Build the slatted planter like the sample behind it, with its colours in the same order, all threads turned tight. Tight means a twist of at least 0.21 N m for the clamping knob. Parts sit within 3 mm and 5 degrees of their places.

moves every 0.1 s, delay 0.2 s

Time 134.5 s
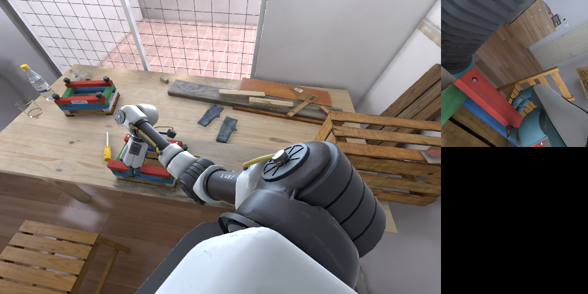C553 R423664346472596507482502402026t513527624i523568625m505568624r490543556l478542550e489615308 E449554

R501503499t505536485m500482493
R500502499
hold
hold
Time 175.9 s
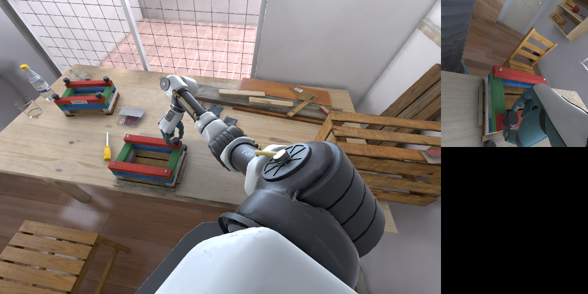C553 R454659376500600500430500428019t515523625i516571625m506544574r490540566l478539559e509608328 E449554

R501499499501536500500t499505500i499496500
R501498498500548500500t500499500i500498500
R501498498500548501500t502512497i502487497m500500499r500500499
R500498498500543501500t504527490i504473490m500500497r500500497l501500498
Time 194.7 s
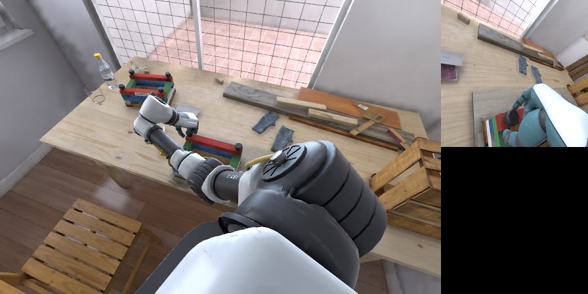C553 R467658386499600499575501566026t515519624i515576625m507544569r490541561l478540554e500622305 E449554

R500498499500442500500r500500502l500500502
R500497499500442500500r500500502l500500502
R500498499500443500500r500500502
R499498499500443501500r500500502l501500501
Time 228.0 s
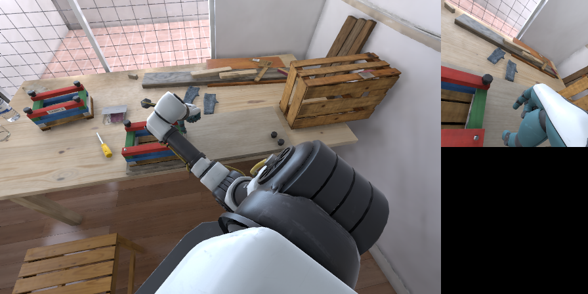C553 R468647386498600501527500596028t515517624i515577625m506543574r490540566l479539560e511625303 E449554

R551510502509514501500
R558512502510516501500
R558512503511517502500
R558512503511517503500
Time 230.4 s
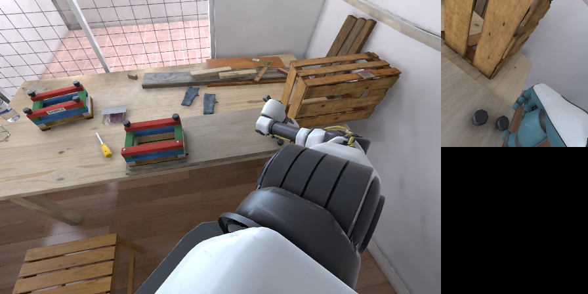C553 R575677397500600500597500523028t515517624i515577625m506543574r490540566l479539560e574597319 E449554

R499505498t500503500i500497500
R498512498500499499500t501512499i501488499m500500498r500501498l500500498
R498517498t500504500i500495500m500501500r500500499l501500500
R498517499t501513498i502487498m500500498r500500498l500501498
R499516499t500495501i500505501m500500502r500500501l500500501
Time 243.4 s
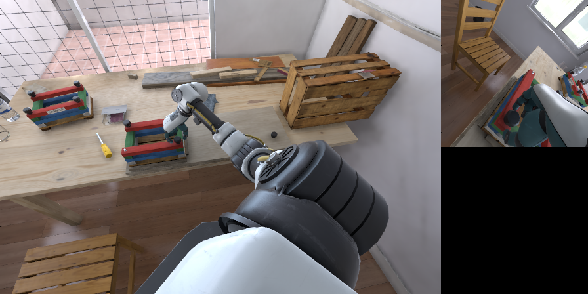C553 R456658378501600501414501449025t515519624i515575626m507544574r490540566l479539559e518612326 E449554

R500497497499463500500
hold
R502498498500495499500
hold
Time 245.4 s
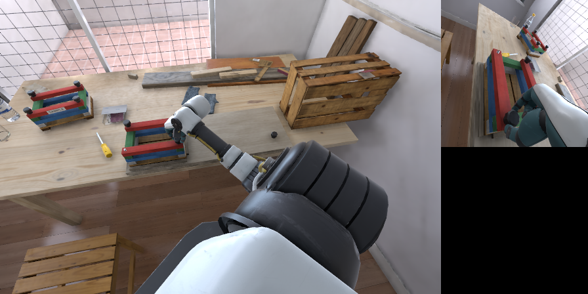C553 R456658377500600499418500557013t515528624i515568626m507544568r490540560l479540555e529625306 E449554

R501498498501556499500t501512497m500500497r500501498l500501498
R501498498501557499500t501510497i503483495m500500497l500501498
R500498498501557499500t500509498i503485496r499501498
R500498498500557499500m500501498l500501499
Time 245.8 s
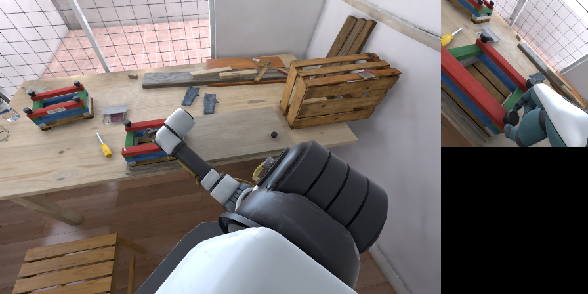C553 R456658377499600500480500598013t516528624i515568626m507544564r491541558l479541552e513629294 E449554

R500497497500556499500r499501499
R500498497500557499500t500511497i502484495r500502499
R499498497500557499500i501484495
R499498498500556499500t500512497
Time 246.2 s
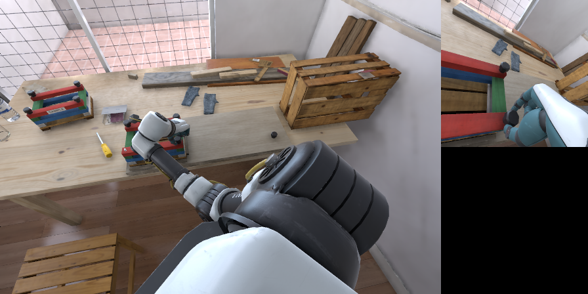C553 R456659377499600500553501585014t516527624i516567626m507545562r490542556l478542551e496624296 E449554

R499497498500554499500t500514496i502482495
R500497497500537499500t500515496
R500497497500517499500
Rt501514497
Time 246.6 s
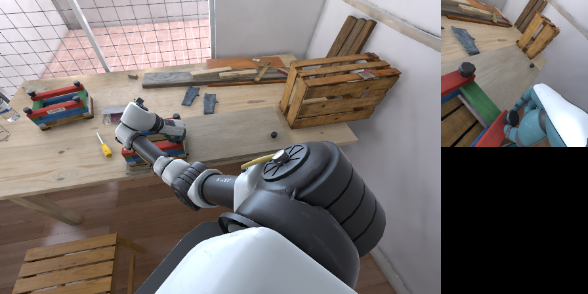C553 R456659377500600500595500532014t515527624i515567626m507545562r490543556l478542551e483612306 E449554

Rt501513497i502484495
hold
Rt500511497i501487496
R500497499500498500500t500505499i501494499
R500497499500496500500t499500500i500501500
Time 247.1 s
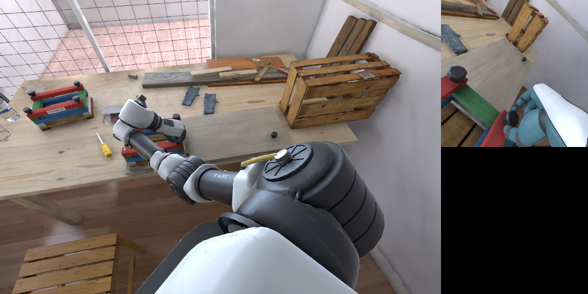C553 R456658377501600500596499529014t516526624i516566626m507545562r490543556l478542551e482611307 E449554

R500498498500493500500t500498500i500502500
R500498498500489500500t500496500i500504500
R500498499500475500500t500492500i500508500m500499503r500498502l500499502
R500499499500457500500t500495500m500499506r500499504l501498503
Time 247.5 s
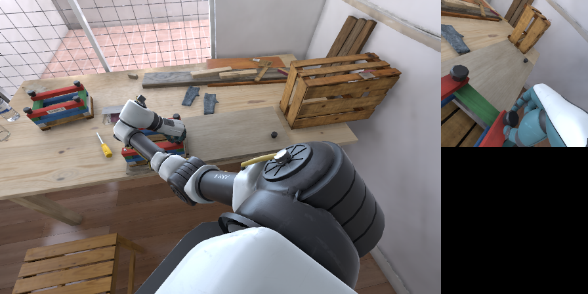C553 R456658377500600500594500535017t516525624i516569626m507545562r490543556l478542551e484613305 E449554

R501499499500444500500i500503500r500497505l501498505
R501498499500440500500m499500506r500499506l500499503
R501497499500439500500t499500500m499500506
R500498499501439500500r500501503l500500502
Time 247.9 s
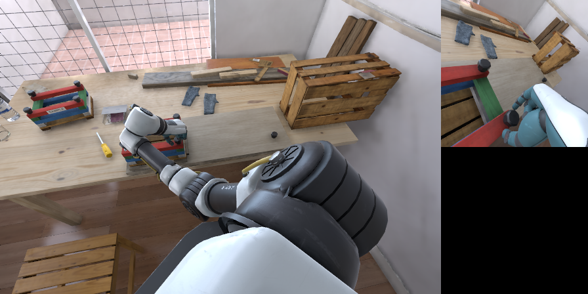C553 R456658377500600499558500581026t516519624i516576626m507544568r490540561l479539555e496624296 E449554

R500498500501439500500m500500503r500500502
R500499500500439501500r500500502
R500498500500440501500l500500502
R500499499499440500500
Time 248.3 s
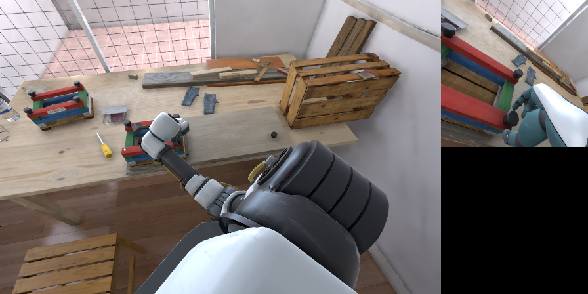C553 R456658378501600500480500598025t515519624i516575626m506544574r490540565l478539557e514629295 E449554

R500499499499442500500
R500499499499442500500l501500501
R500498499499442501500
R500498500499443500500
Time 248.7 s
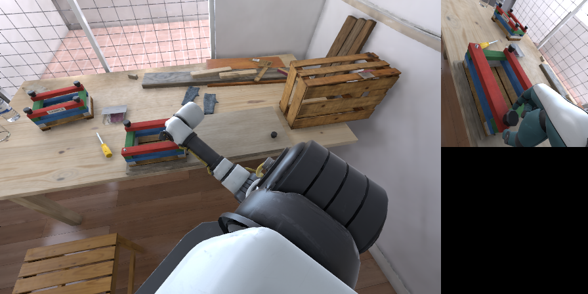C553 R456658377501600501415501553025t515519624i516575626m506544574r490541566l478539559e529624309 E449554

R500498500499444500500
R499498500498444500500
R500497500498443500500
R499497500499445500500
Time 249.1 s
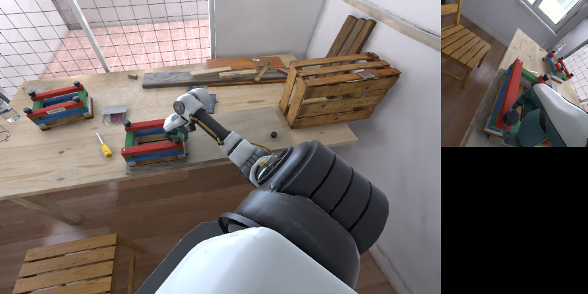C553 R456659377501600501402501479025t515519624i516575626m506544574r490541566l479539560e524615323 E449554

R500497499500447500500
R500497497499462500500
R500497497499481500500
hold
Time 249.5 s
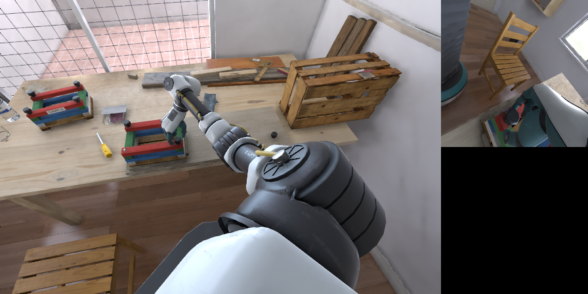C553 R456659378500600501440500420025t515519624i516575626m506544574r490541566l479539560e504604330 E449554

hold
hold
hold
R499498498500501499500t500502500i499496499
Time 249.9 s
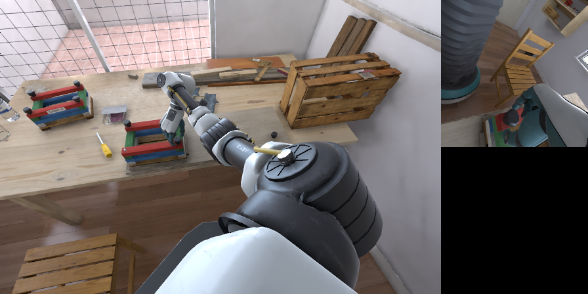C553 R456658378500600500448500414025t515519624i516575626m506544574r490541566l479539560e502603331 E449554

R499498498500503499500t500505500i499494499
R500498498500506500500
R501498498501511500500t500504500i500496500
R501498498501526500500t500504500i500496500
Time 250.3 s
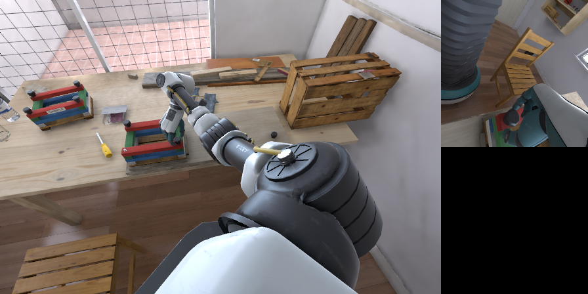C553 R456658377501600500446500416020t515522624i515571625m506544574r490541566l479539560e503603330 E449554

R501498498501541500500t500504500i500501500
R502499498500551501500i501496499
R501498498500555501500t502517495i503482495m500500498r500500498l500500498
R500498497500556501500t503529489i504469489m500500497r500500497
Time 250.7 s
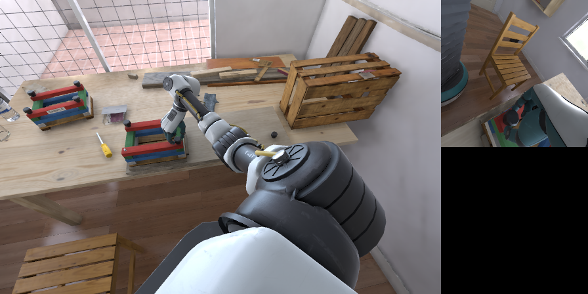C553 R456658377501600501418501443016t515526624i515570625m506544574r490541566l479539560e519612326 E449554

R500498498501556501500t504530488i505468487m500500497l501500497
R499497498501556501500t503528489i505470488m500500497r500500497
R500497499501556501500t503525490i505472490m500500497r500500497l501500498
R499498498501555501500t503523492i502475491m500500497r500500497l500500498
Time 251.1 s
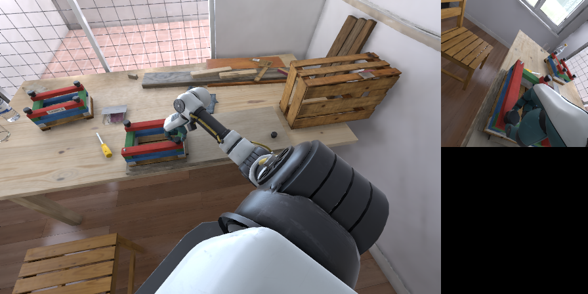C553 R456659377501600500401501515011t515529624i515567625m506544571r490540563l479539557e531621314 E449554

R499497497501555500500t507522492m500500497r500500497l500500498
R500497498500556499500t507520494i501478493m500500497l500500498
R500498499500556499500t507517495i501481494m500500497r500501497l500501498
R500498498501556499500t505515496i501483495m500500497l500501498
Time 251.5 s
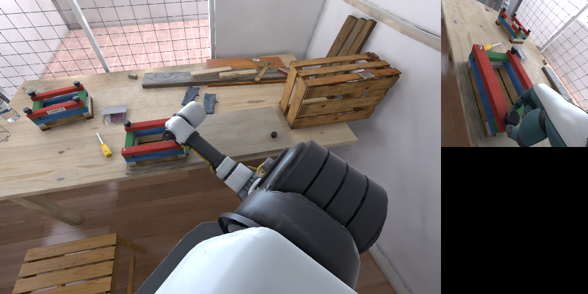C553 R456659377500600500438500578011t513529624i517567625m506544567r490540560l479539554e522628299 E449554

R499498498501555499500t502513496i501485496l500501498
R499498498500556500500t501512497i501486497m500501498r499501499
R499498498500556500500t501511497i502486496r499501499l500501499
R499498498500556499500
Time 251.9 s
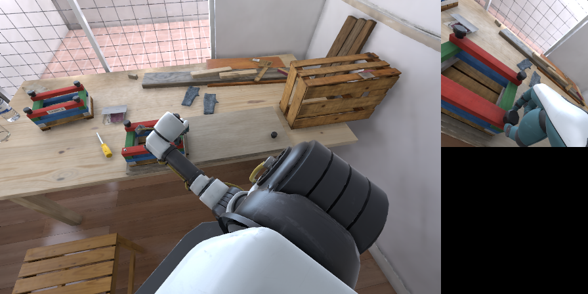C553 R456659377500600500508500600012t517529624i515568625m506544564r490541557l479541552e504627293 E449554

R499498498500555499500t500510497i502487496r500501499
R499498498500555499500t500511497
R500498498500553500500t501513497i502484496
R500497498499537500500t502516495i503481494
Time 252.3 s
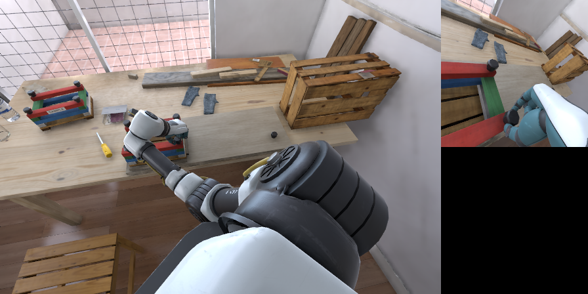C553 R456659377500600501574500568013t516528624i515568625m506545563r490542556l478542551e488618300 E449554

R501497498499517500500t502517495i503480494
Ri502481494
hold
R500497498
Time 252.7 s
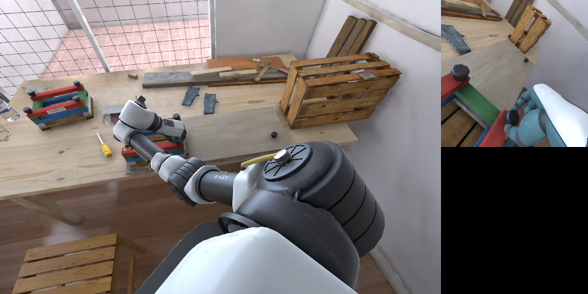C553 R456659377500600500595500531013t516528624i516567625m506545563r490543556l478542551e483612306 E449554

Rt500509498i502490498
R500497498500498500500t500501500i501499500
R500497498500494500500t500498500i501502500
R500498498500489500500t499496500i500504500
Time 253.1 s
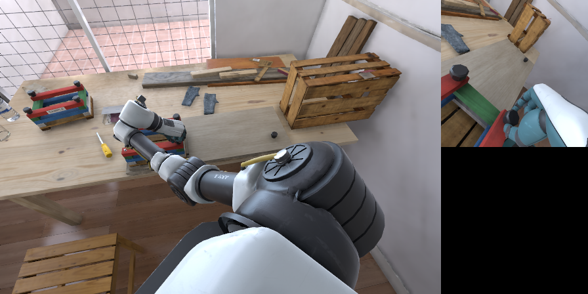C553 R456659377500600500595500531013t517528624i515568625m506545563r490543556l478542551e483612306 E449554

R500498499500479500500t499492500i500506500m500499502r500499502l500499501
R500499499500463500500t499493500i500506500m500499506r500499504l500499503
R500499499500451500500t499495500i500503500l500499503
R501499499501446500500m500500506r500499506l501499506
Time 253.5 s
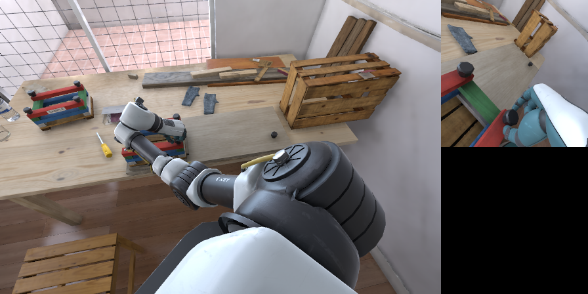C553 R456658377500600500586500551022t516522624i515573625m506544564r490542557l478541552e488617301 E449554

R501498499501445500500m500500506
R501498499501444500500r500499505l501499504
R500498499500445500500m500500503r500500502l500500502
R500498499500444500500r500500502l500500501
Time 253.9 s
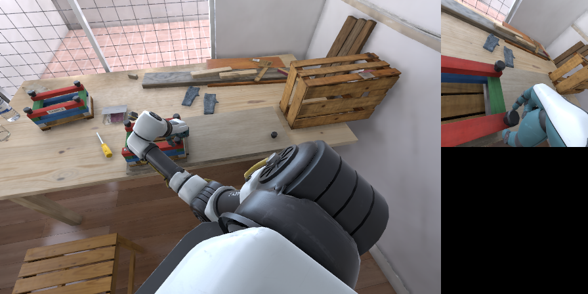C553 R456659377500600500531500595026t516519624i515575625m506543572r490540564l479540558e502627293 E449554

R500499499500444500500
R500499499500444500500
R500499499500444500500
R500498499499445500500
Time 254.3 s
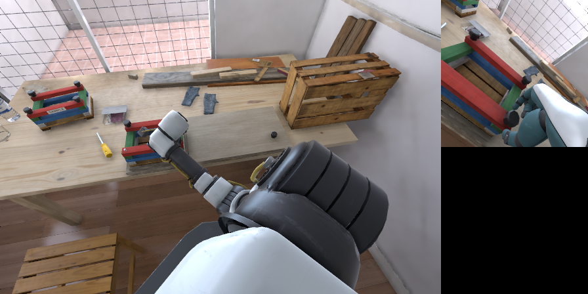C553 R456659377501600500457500590026t516519624i515575625m506543574r490540566l479539559e520629298 E449554

R500499500499445500500
R500499500499445500500
R500499500499444500500
R500498500498444500500
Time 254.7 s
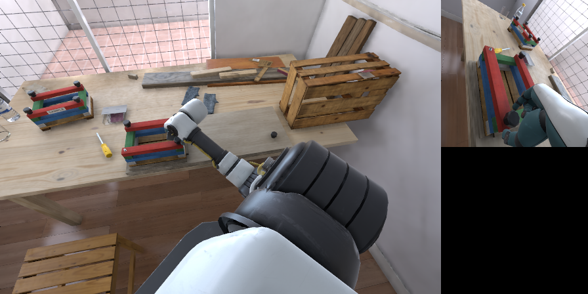C553 R456659377501600501407501537026t516519624i515575625m506544574r490540566l479539559e530622312 E449554

R500497500498445500500
R500497500499444500500
R499498499499445500500
R499498499499448500500
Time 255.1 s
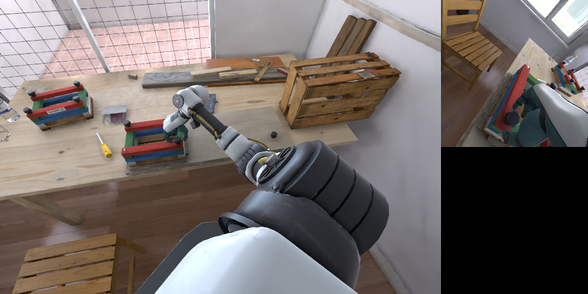C553 R456659377501600501407501463026t516519624i515575625m506544574r490540566l479539559e519613325 E449554

R500497498499454500500
R500496497499471499500
R501497497500488499500
hold
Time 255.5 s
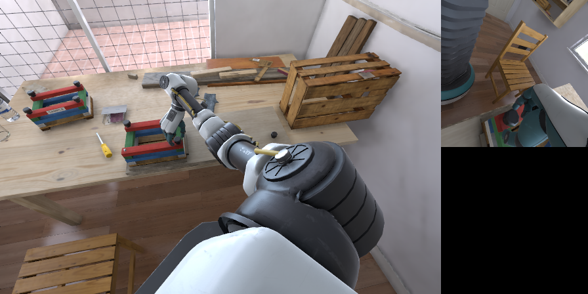C553 R456659377499600500449500414026t516519624i515575625m506544574r490540566l479539559e500601331 E449554

hold
Rt500501500i500499500
R500498499500501500500t500505500i500490500
R499498498500503500500i500495500
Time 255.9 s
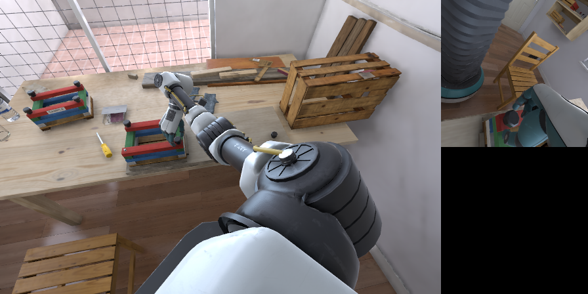C553 R456658377500600500454500411026t516519624i515575625m506544574r490540566l479539559e500601331 E449554

R500498498500506500500t500504500i500495500
R501498498500511500500t499504500i499496500
R502498499501525500500
R502499499501541500500t500504500i500499500
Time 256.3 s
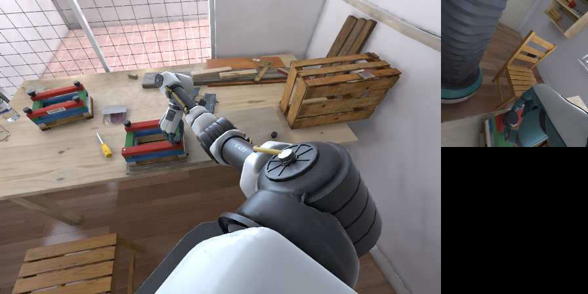C553 R456659377500600500449500414018t516523624i515569626m506543574r490540566l479539559e502603330 E449554

R502499499500551500500t500505499i501492498
R501498498500556501500t501511497i502484496m500500497r500500497l500500498
R500498498500557501500t502515496i503479494l501500497
R500498498501557501500t502514496i503481494m500500497r500500497
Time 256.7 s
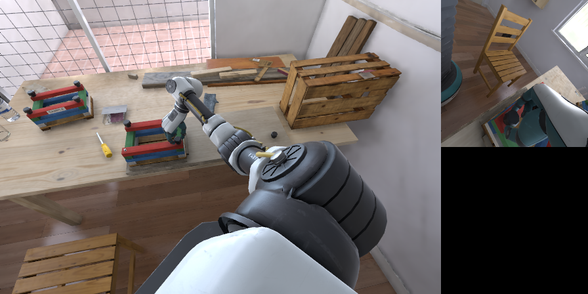C553 R456659377501600500411501454014t514526624i515568626m506544574r490540566l479539559e522614324 E449554

R500498498501558501500t503513497i503483495m500500497r500500497l501501498
R501498498501558500500t503512497i502485496m500500497r500500497l501500498
R501498498501558500500m500500497r500500497l500500498
R500498498501558500500t502511497m500500497r500500497l500500498
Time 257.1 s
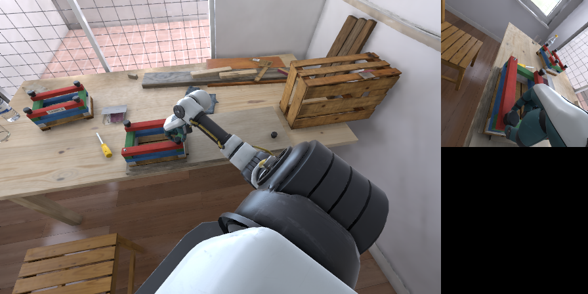C553 R456659377500600500404500529013t514527624i516567626m506544570r490540562l479540556e531623311 E449554

R500498498501557500500t502510498i501485496m500500497l500500498
R500498498501558499500i501486496m500500497r500501497l500501498
R500498498501558499500t502509498m500500497l500501498
R500498498501558499500i502487497m500501498
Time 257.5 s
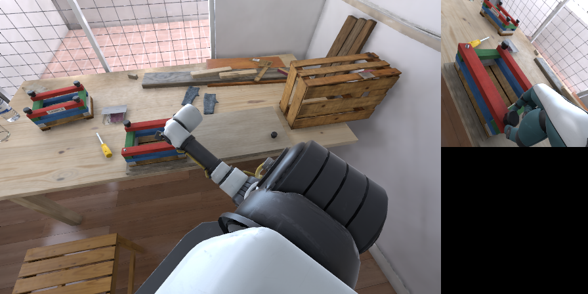C553 R456659377499600499452500588014t515527624i515567626m507544566r490540559l479540553e518629296 E449554

R500498498501558499500t501508498i502488497m500501498r499501499l500501499
R500498498500558499500
R499498498500558499500r500502499
R499498498500557499500
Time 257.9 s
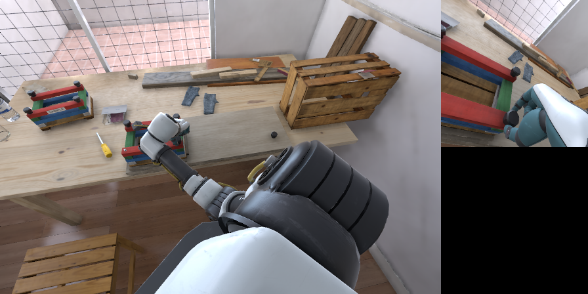C553 R456659377499600500528500596014t516526624i515567626m507545563r490541557l478541551e499626294 E449554

R499498498500558499500t501510498i502487497r500501499
R499497498500556499500t501511497i502486496
R500497498500540499500
R500497498500519499500
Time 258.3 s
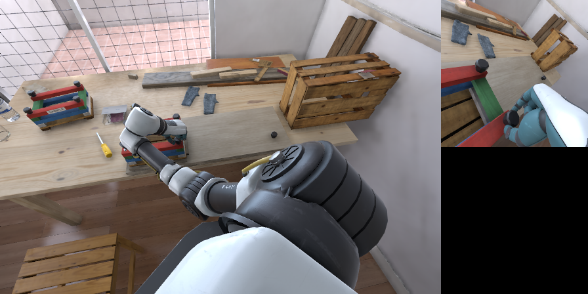C553 R456659377499600500587500549014t515526624i515567626m507545562r490543556l478542551e484614305 E449554

Rt502509498i502488497
Rt501506499i501491498
Rt501505499i501493498m500500501r500500501
Rl500500501
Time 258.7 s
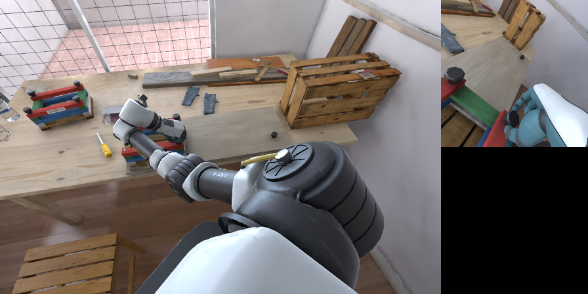C553 R456659377500600500597500525015t515526624i516567626m507545562r490543556l478542551e482610307 E449554

Rt500505499i500494498m500500501
R499497498500498500500t500502500i500497500
R499497498500496500500t500499500i500501500m500500499r500500499l500500499
R500498498500492500500t500497500i500502500
R500498498500487500500t500495500i500504500
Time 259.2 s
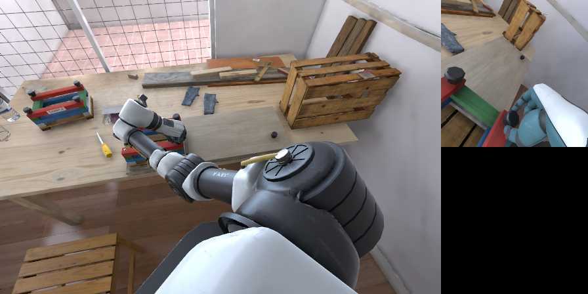C553 R456659377500600500596500526016t515526624i515569626m507545563r490543557l478542552e482611307 E449554

R500499499500474500500t500494500i500507500m500499504r500498502l501498502
R500498499500458500500i500505499m500499506r500498507l500499502
R501499499500448500500m500500507l501498505
R502498499500445500500m500500506r500500503
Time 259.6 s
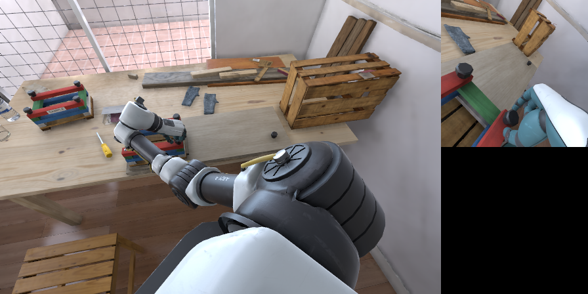C553 R456659377500600500587500550024t515520624i515574626m507544565r490541557l478540552e488617301 E449554

R502498499500445500500m500500505r500500502
R501498499500445500500m500500504r500500502l500500502
R500498499501445500500
R500498499501445500500r500500502l500500502
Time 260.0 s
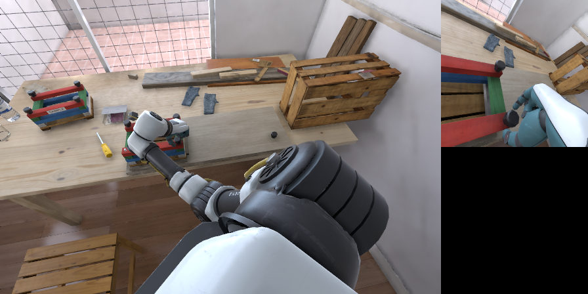C553 R456659377500600499530501596026t515519624i515576625m507544573r490540563l479539556e503627294 E449554

R500499499500444500500r500500502
R500499499500444500500l501500502
R500499499499445500500
R500499499499445500500
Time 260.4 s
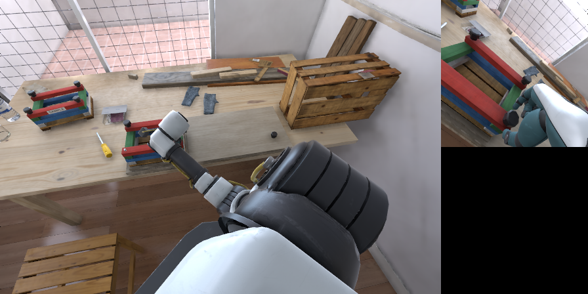C553 R456659377501600500456500590026t515519624i515576625m507544574r490540565l478539558e520629298 E449554

R500499499499445500500
R500499499499445500500
R500499500499445500500
R500498500499444500500
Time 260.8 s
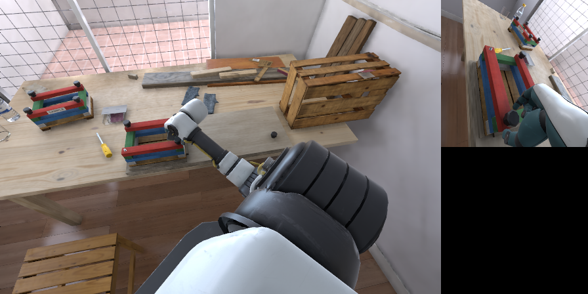C553 R456659377501600501407501536026t515519624i515576625m507544574r490540566l479539559e530622312 E449554

R500498500498444500500
R500498500498445500500
R500498499499446500500
R500497499499447500500
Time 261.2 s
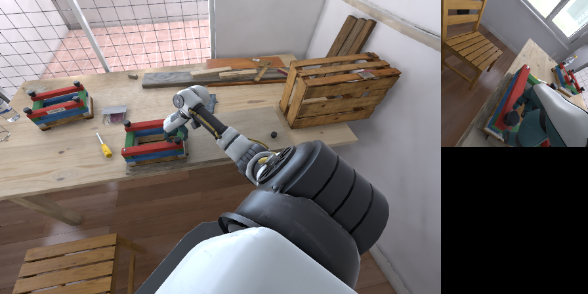C553 R456659377501600501407501463026t515519624i515576625m507544574r490540566l479539560e519613325 E449554

R500497498499460500500
R500496497499479499500
hold
hold
